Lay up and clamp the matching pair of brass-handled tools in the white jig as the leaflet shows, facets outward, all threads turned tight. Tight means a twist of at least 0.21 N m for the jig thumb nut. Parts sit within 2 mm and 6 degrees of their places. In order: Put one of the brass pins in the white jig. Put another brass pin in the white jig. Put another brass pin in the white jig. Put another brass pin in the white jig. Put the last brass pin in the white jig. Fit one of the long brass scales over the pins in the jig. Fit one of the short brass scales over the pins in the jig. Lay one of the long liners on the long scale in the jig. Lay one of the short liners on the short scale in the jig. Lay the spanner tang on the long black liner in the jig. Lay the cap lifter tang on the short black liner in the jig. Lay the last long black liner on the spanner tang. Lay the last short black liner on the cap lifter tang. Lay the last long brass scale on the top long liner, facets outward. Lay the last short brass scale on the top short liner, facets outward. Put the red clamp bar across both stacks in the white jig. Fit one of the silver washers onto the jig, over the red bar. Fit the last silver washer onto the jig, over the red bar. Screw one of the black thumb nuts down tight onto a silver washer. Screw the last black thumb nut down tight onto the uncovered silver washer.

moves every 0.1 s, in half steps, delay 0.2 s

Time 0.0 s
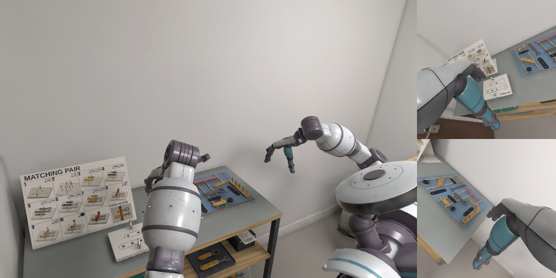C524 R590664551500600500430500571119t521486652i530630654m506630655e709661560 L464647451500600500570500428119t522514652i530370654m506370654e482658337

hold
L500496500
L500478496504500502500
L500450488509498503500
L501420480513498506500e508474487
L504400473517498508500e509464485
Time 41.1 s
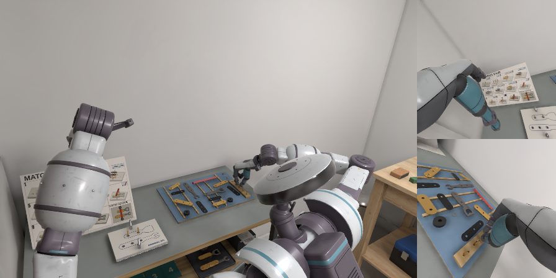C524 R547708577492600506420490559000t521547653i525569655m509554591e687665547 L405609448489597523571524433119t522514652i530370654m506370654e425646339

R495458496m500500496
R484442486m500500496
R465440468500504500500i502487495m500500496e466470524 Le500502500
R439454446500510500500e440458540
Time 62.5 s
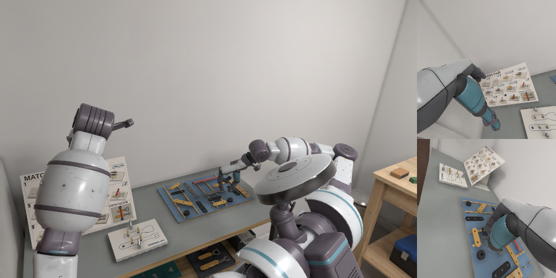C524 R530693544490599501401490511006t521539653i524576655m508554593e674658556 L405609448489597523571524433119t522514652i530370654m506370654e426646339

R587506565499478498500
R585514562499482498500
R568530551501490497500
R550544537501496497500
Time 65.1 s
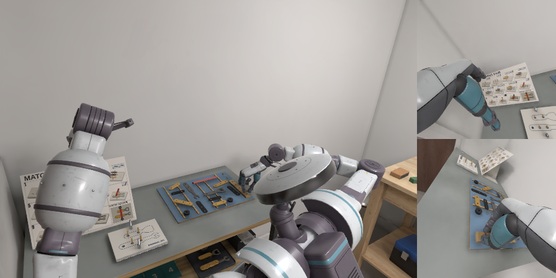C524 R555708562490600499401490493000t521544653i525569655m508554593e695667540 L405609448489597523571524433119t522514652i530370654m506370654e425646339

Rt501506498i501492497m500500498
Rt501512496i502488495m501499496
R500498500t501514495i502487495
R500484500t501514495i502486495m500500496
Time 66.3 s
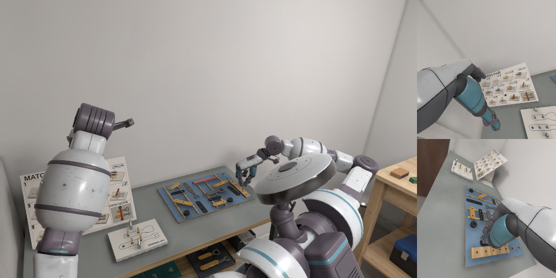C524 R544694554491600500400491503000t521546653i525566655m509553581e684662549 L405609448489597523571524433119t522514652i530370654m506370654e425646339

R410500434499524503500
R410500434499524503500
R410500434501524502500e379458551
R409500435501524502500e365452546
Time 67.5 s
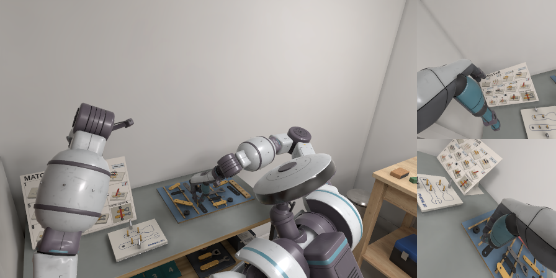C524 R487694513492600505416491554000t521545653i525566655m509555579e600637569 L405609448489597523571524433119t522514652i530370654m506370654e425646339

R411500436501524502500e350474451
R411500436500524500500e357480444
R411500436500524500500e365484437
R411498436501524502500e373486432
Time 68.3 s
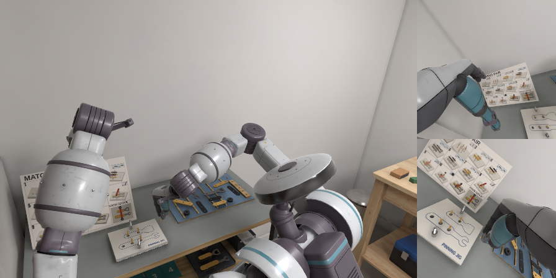C524 R449694486494600508441491580000t521545653i525566655m509555579e542630544 L405609448489597523571524433119t522514652i530370654m506370654e425646339

R411500438501522502500e404506405
R412510437501518502500e412516407
R417522441501514502500e425518413
R440540458
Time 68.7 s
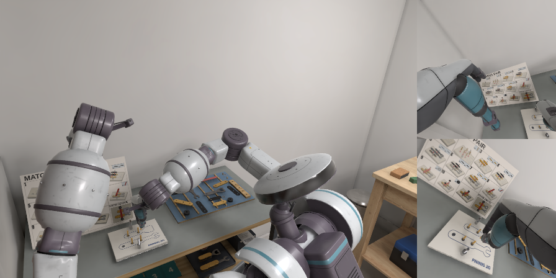C524 R431694473496600508455491589000t521545653i525566655m509555579e522631525 L405609448489597523571524433119t522514652i530370654m506370654e425646339

R466548477501502502500
R487542494
R497524499
R501510502
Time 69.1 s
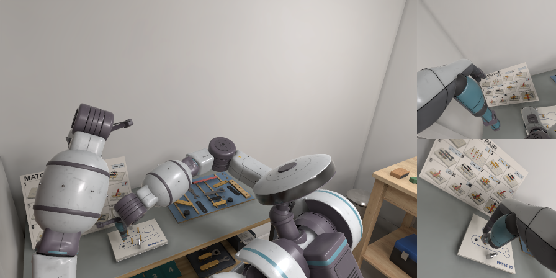C524 R419702464497600509460491591000t521545653i525566655m509555579e514636515 L405609448489597523571524433119t522514652i530370654m506370654e425646339

hold
R500500500
hold
hold
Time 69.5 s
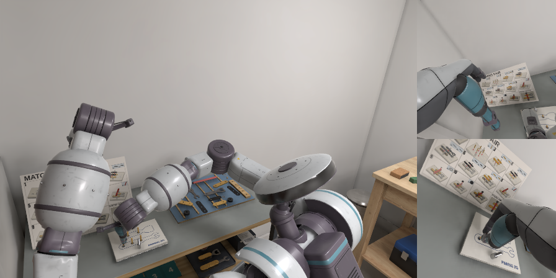C524 R419704465496600509460490591000t521545653i525566655m509555579e514637516 L405609448489597523571524433119t522514652i530370654m506370654e425646339

R498502501
R497506502
hold
hold
hold
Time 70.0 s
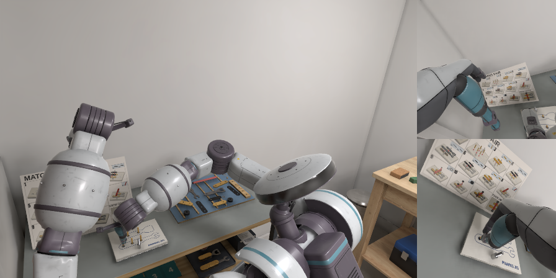C524 R419705465496600509460490591000t521545653i525566655m509555579e513638516 L405609448489597523571524433119t522514652i530370654m506370654e425646339

R501500502
R501502502
R501504502
R500504500
R500504500
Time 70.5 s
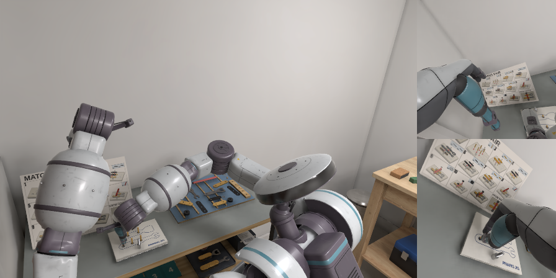C524 R419705465496600509460490591000t521545653i525566655m509555579e514638516 L405609448489597523571524433119t522514652i530370654m506370654e425646339

R500504500e498516504
R500506500e495532508
R500510500e497530507
R500512500e498520504
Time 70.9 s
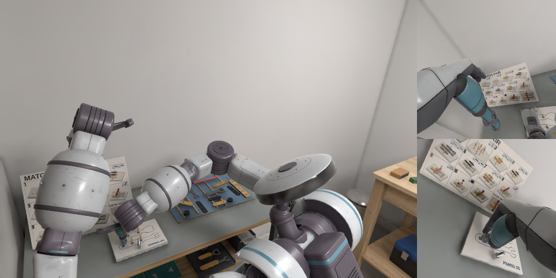C524 R419706465496600509460490591000t521545653i525566655m509555579e513641517 L405609448489597523571524433119t522514652i530370654m506370654e425646339

R500508500
R502508499t503514495i502487495
R500506500
hold
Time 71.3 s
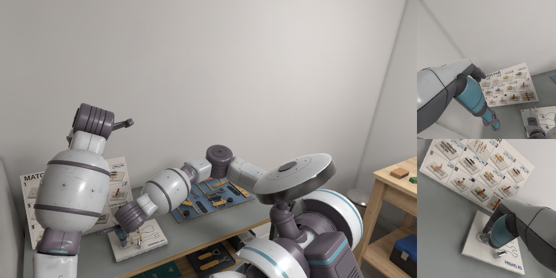C524 R419708465496600509460490591000t521545653i525566655m509555579e513644517 L405609448489597523571524433119t522514652i530370654m506370654e426646339

hold
hold
Rt502510497i501490497
Rt501503499i501497499
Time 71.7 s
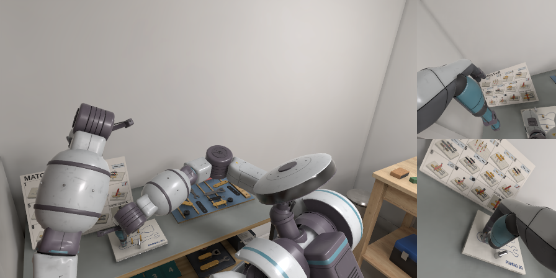C524 R419709465496600509460490591000t521546652i525566655m509555579e513644517 L405609448489597523571524433119t522514652i530370654m506370654e425646339

Rt500499500i500500499
Ri500500499
Rt500499500i500501500
hold
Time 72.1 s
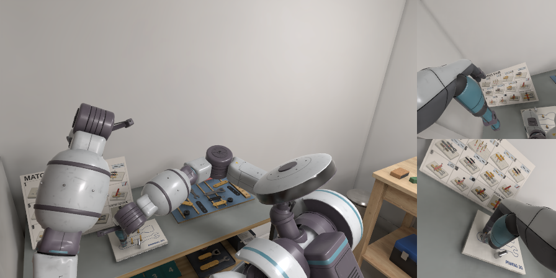C524 R419709465496600509460490591000t521544653i525567655m509555579e513644517 L405609448489597523571524433119t522514652i530370654m506370654e425646339

Rt500497500i499503500
Rt500493500i499507500m500500502
Rt500494500i499508500m500500505
Rt500497500m500499505
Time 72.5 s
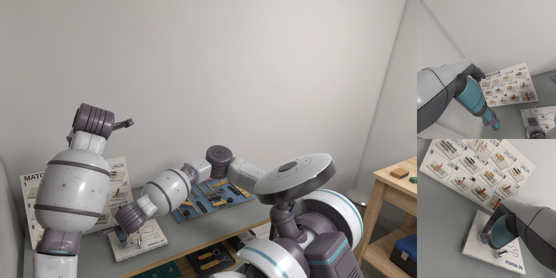C524 R419709465496600509460490591000t521542653i524570655m509555579e513644517 L405609448489597523571524433119t522514652i530370654m506370654e425646339

R500498500t501501501m500499509
R500488500m500500505
R500474500t500502500m500501505
R500458500m500500503
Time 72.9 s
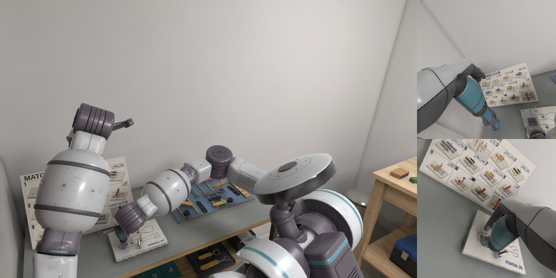C524 R419708465496600509460490591007t521538653i524577655m509554588e513644517 L405609448489597523571524433119t522514652i530370654m506370654e425646339

R500448500m500500503
R500450500m500500502e504472495
R500462500m500500502e504474495
R500480500
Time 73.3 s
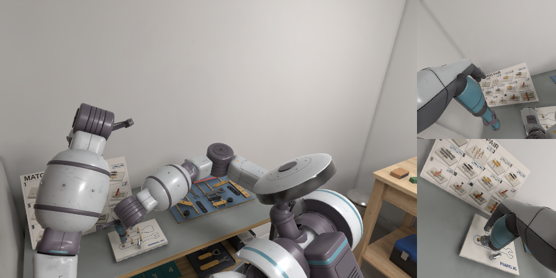C524 R419699465496600509460490591006t521540653i524577655m509554591e514639517 L405609448489597523571524433119t522514652i530370654m506370654e426646339

hold
hold
hold
hold
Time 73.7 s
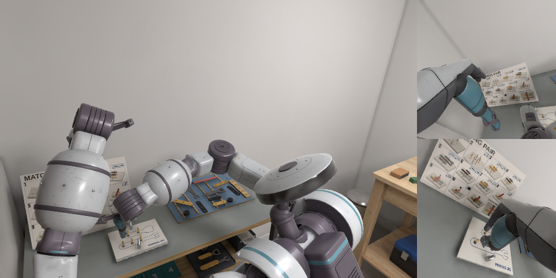C524 R419696465496600509460490591006t521540653i524577655m509554593e514638517 L405609448489597523571524433119t522514652i530370654m506370654e426646339

hold
hold
R500500500
Rt500495501i499506501
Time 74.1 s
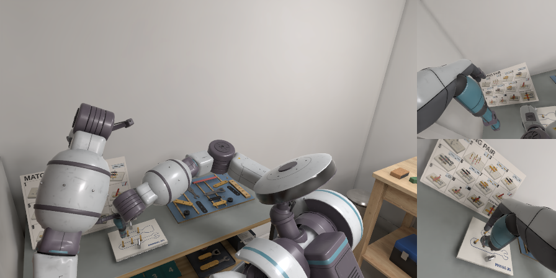C524 R419696465496600509460490591006t521540653i524577655m509554593e514638517 L405609448489597523571524433119t522514652i530370654m506370654e426646339

Rt499480503i498523503
Rt500464502i498540500
Rt501459499i499542496
Rt501469497i500529495
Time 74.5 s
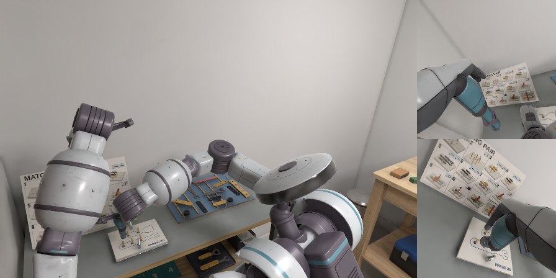C524 R419696465496600509460490591027t521527655i522593658m509554593e514638517 L405609448489597523571524433119t522514652i530370654m506370654e426646339

Rt500481496
hold
Rt500496499
R500498500t500505501i500498501
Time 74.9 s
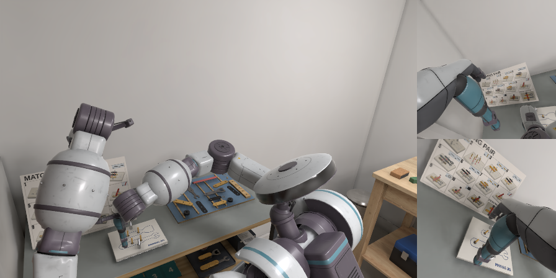C524 R419696465496600509460490591084t521488652i521630653m509554593e514638517 L405609448489597523571524433119t522514652i530370654m506370654e426646339

R503478505t500509501i500495501
R510458512t500512501i500492502
R531454537t500511500i500491501
R553462564500498500500t500510500i500491501e557470563
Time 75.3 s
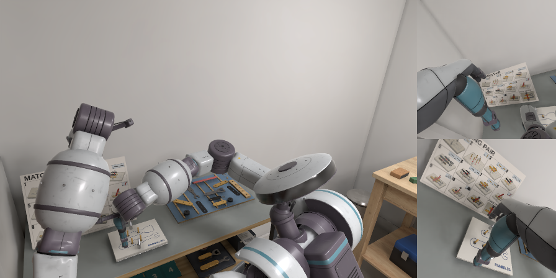C524 R419693466496600509460490591075t522495653i522625654m509554593e515636518 L405609448489597523571524433119t522514652i530370654m506370654e426646339

R567478583499496498500t500510500i500490500e578450574
R573490589499494498500t500509499i500490500e587454577
R575498587497494499500t501510494i500490500e589478581
R573500589497496499500t502511485i500490494e589498580
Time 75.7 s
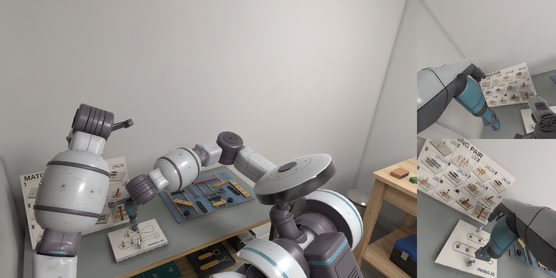C524 R431686479496600509458490590056t522508653i522613655m509554593e530627532 L405609448489597523571524433119t522514652i530370654m506370654e425646339

R572500590498496497500t502510483i501490489e592504577
R571500590498494497500t501506487i502491484e595504570
R573500589499494498500t500506494i502491487e600508567
R573500589499496498500t500507498i502491492e601512561
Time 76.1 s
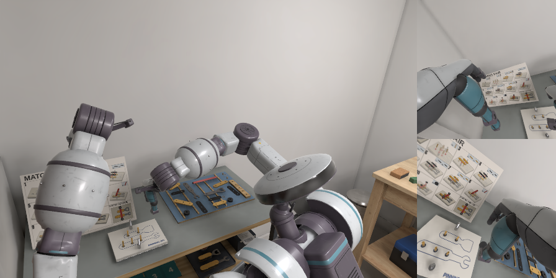C524 R446686498496600507454492588034t524522637i523598646m509554593e550628549 L405609448489597523571524433119t522514652i530370654m506370654e425646339

R573502589499496498500t500504499i501495497e604512555
R572502587499496498500t500500499e608512550
R572500587499494498500i500496500e612514545
R572498587499494498500t500501500e611532543
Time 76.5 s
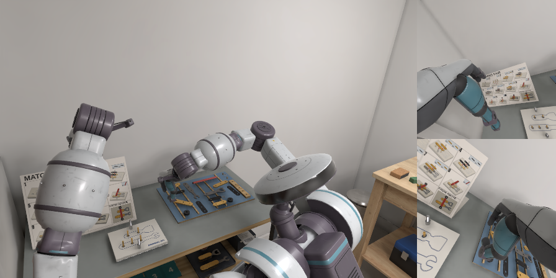C524 R462686517496600506451492587023t524528633i525588635m509554593e573630561 L405609448489597523571524433119t522514652i530370654m506370654e425646339

R573498589499496498500t500504500
R574502590499496498500t500503500
R571500590499494498500i500498499m500500499
R571500590t500499500i500501500m499500500e614526515
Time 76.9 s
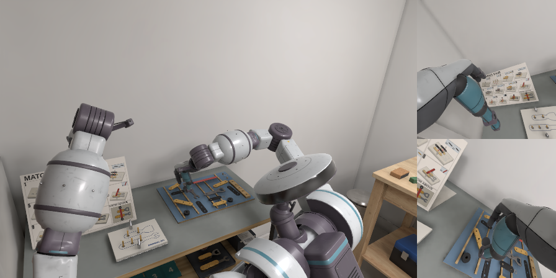C524 R477686535497600505447494585020t524530633i525584635m509554593e597637569 L405609448489597523571524433119t522514652i530370654m506370654e426646339

R573500589499496498500t500501500i500501500e611522507
R574500586499494498500e613522502
R572500587499494498500e608526498
R573500589498496501500m501500500e603524491
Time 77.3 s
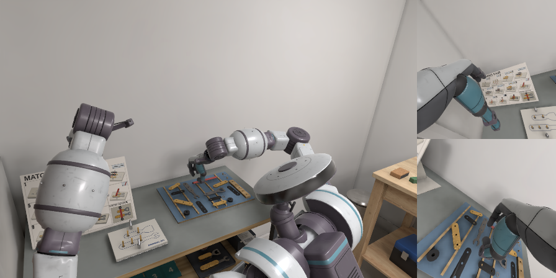C524 R492686554497600504444495583019t524531633i525585635m508554593e621642571 L405609448489597523571524433119t522514652i530370654m506370654e425646339

R573502589498496501500e598526487
R573506589499496498500e590528485
R568520585499494498500e582530483
R563540576e575536483
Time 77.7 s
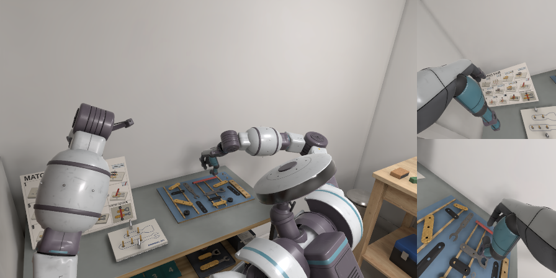C524 R508686573497600503441496580018t524532633i525585635m509554593e642648569 L405609448489597523571524433119t522514652i530370654m506370654e425646339

R545572552500496500500e554538487
R523594528500496500500e532534494
R505600508
R501590502
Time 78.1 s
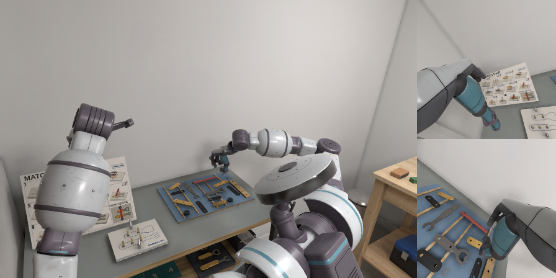C524 R519697586497600502438497578018t524532633i525585635m509554593e653655566 L405609448489597523571524433119t522514652i530370654m506370654e425646339

R502564499500500500500
R502536499
R499514498
hold
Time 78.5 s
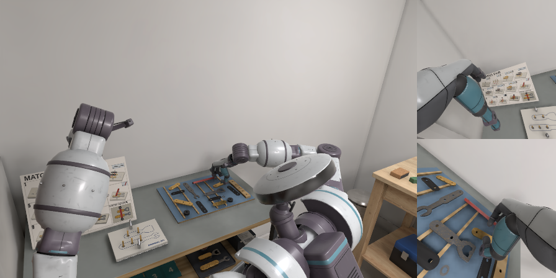C524 R519714587498600502437497578018t524531633i525585635m509554593e654660566 L405609448489597523571524433119t522514652i530370654m506370654e425646339

hold
R500500500
hold
R500510500
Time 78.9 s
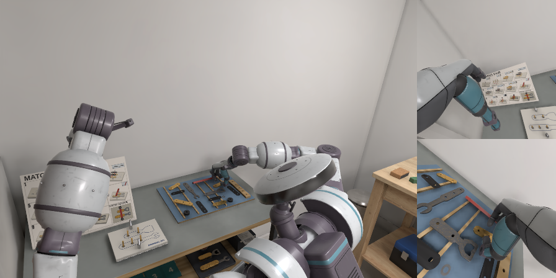C524 R519715587498600502437497578018t524531633i525585635m509554593e654661566 L405609448489597523571524433119t522514652i530370654m506370654e425646339

R500520500
R500524500499498498500
R501522502
hold
hold
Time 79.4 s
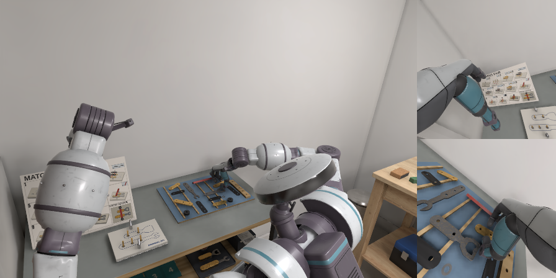C524 R519718587498600501437498577018t524531633i525585635m509554593e654662566 L405609448489597523571524433119t522514652i530370654m506370654e425646339

R500506500
Re500494500
hold
hold
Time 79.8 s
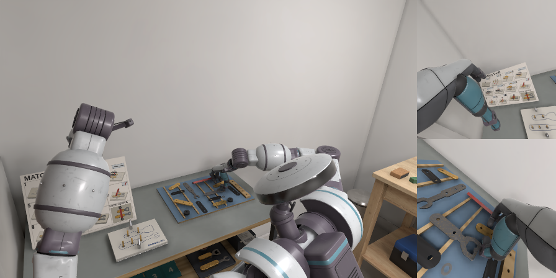C524 R519719587498600502437498577018t524532633i525585635m509554593e654662566 L405609448489597523571524433119t522514652i530370654m506370654e425646339

Rt500501501i500499501
Rt500504501i500496501
hold
Rt500504500i500495500
Ri500495500
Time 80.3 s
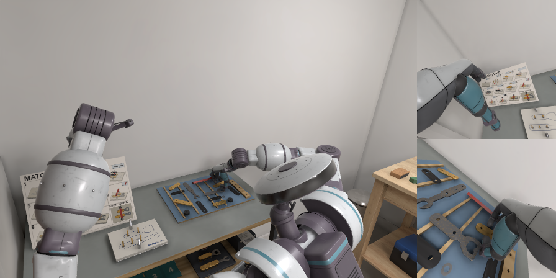C524 R519719587498600501437497577015t524534633i526583635m509554593e654661566 L405609448489597523571524433119t522514652i530370654m506370654e426646339

Ri500495500
Rt500502500i500499500
Rt500501499i500498499m500500499
R501504502m500500497
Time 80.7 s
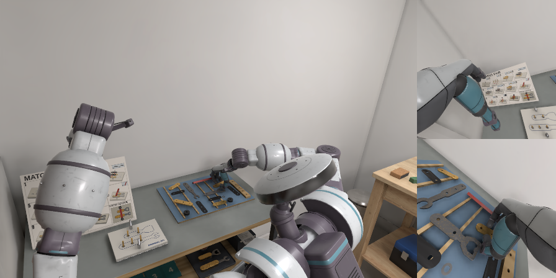C524 R519719587498600501437498577010t524536633i526578635m509554593e654661566 L405609448489597523571524433119t522514652i530370654m506370654e426646339

R501496502t501502499i501496499m500500496
R500486500
R500474500
R500468500t500504499i500496499m500500499
R500476500m500500498
